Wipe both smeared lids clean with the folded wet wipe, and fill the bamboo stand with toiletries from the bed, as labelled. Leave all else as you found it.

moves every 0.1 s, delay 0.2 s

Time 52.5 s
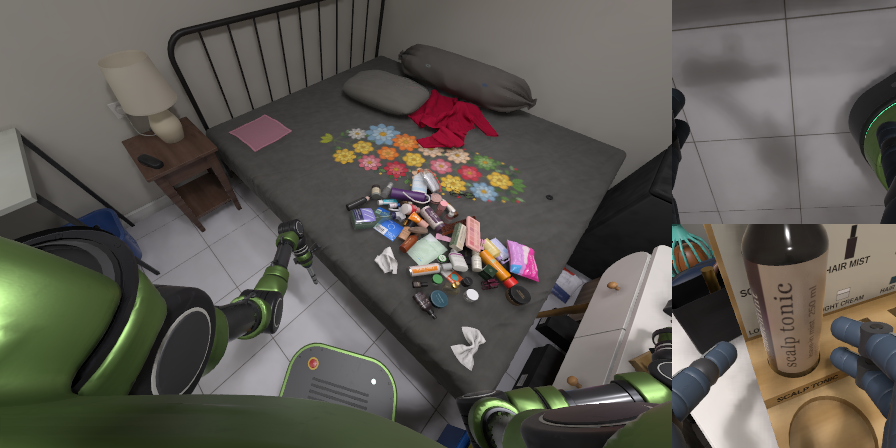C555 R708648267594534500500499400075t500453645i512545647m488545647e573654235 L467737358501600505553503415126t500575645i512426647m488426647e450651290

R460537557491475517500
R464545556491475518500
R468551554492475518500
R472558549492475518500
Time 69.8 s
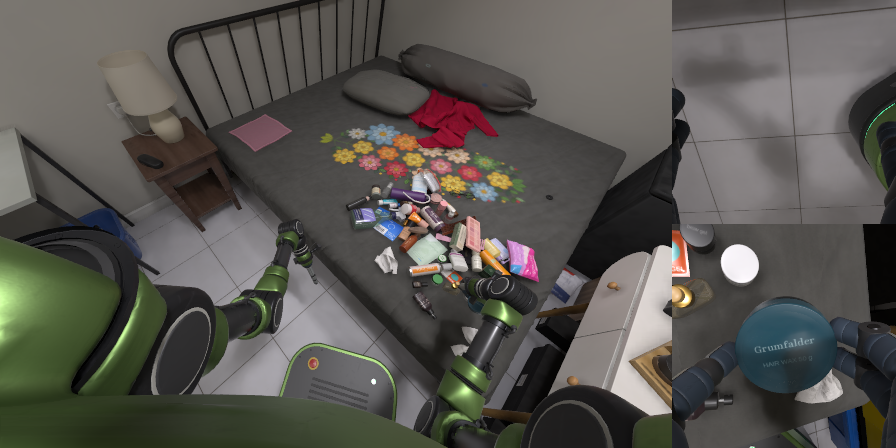C555 R623693305548588498564463433058t500462645i512538646m488539647e553656230 L467737358501600505553503415126t500575645i512426647m488426647e450651290

R555460454480464475500
R555460454478464477500
R556461453477465478500
R556461453476465479500
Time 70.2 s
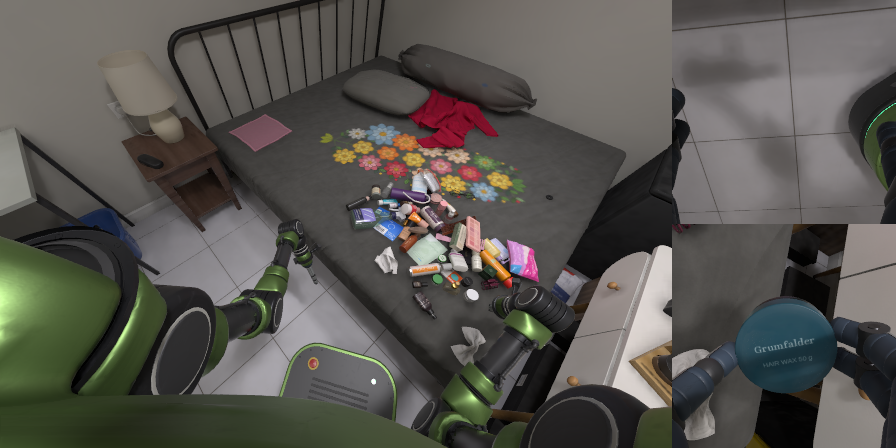C555 R641679291570571506569434472058t500462645i512538646m488539647e552656229 L467737358501600505553503415126t500575645i512426647m488426647e450651290

R556462451475466481500
R556462450474466483500
R557462450472466485500
R557463448470466488500
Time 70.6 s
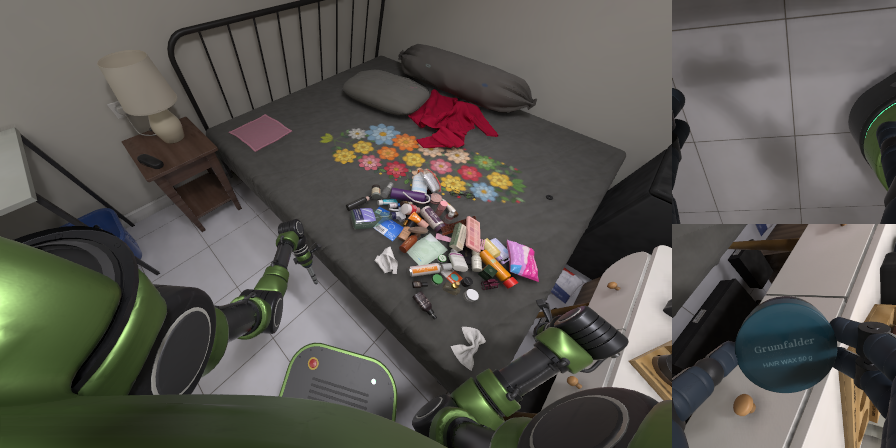C555 R659667276580558518555418517058t500462645i512538646m488539647e555656232 L467737358501600505553503415126t500575645i512426647m488426647e450651290

R557464447469466492500
R558466445468466496500
R558469444467466501500
R559471443467466505500
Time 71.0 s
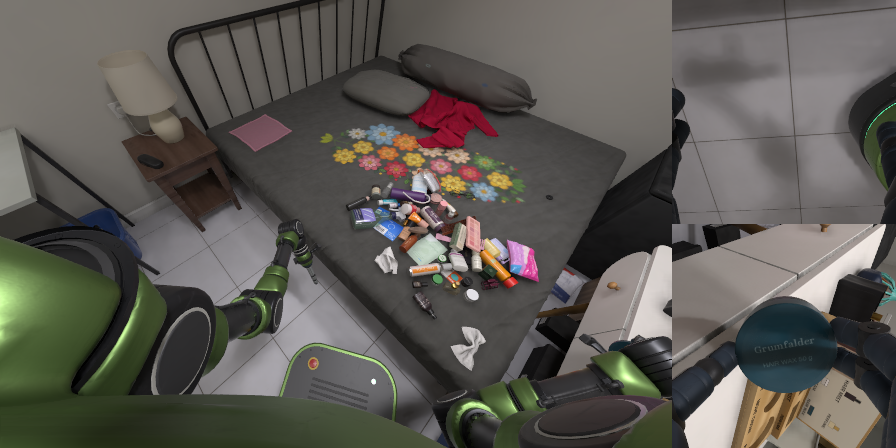C555 R678655260576557530532426560058t500462645i512538646m488539647e569655235 L467737358501600505553503415126t500575645i512426647m488426647e450651290

R558474442466466511500
R558478442466466517500
R555482444467468523500
R551486447469470527500
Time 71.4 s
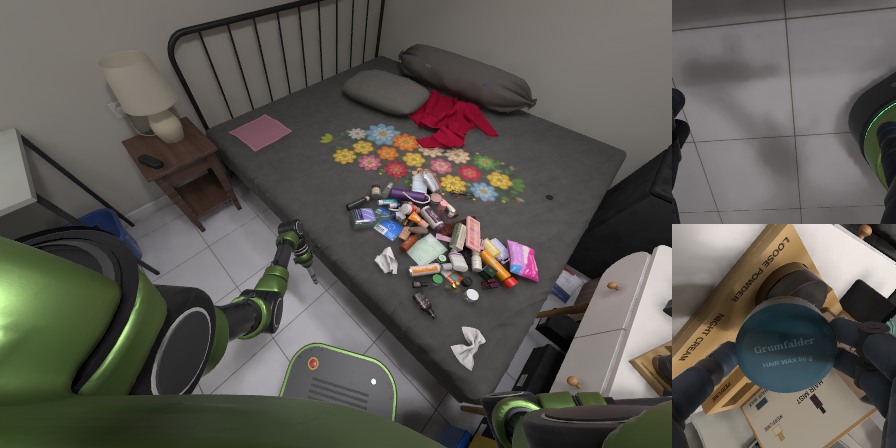C555 R696648242557576532508456590058t500462645i512538646m488539647e595647235 L467737359501600505553503415126t500575645i512426647m488426647e450651290

R545491452472473529500
R539496457474476529500
R532504464477479527500
R524513470480482525500
